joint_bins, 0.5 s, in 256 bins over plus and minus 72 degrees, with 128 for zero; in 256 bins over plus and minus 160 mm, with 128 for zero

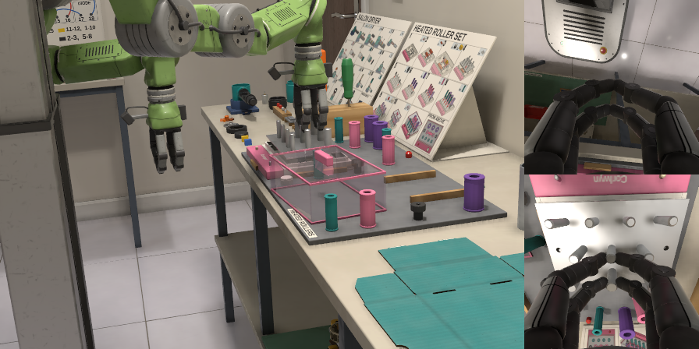R joints -44 22 46 30 42 -121 -4, 468 182 874, 0 0 -100, 0 100 0, 6, tips 19 -11 146, 18 11 145, -18 12 145, -18 -12 146. L joints -14 -60 12 141 142 116 74, 142 182 811, 0 0 -100, -14 99 0, 0, tips 18 7 142, 18 -2 142, -18 -6 142, -18 3 141. Torso joints 716. Base. Camera 51 -1343 1245, 18 94 -29, 98 -21 -6

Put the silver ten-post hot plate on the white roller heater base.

128 128 125 129 126 131 126 0 128 129 127 128 129 129 128 129 128 128 128 128 128 128 128 128 128 128 128 12 128 144 136 128 107 142 128 107 141 128 149 141 128 128 128 128
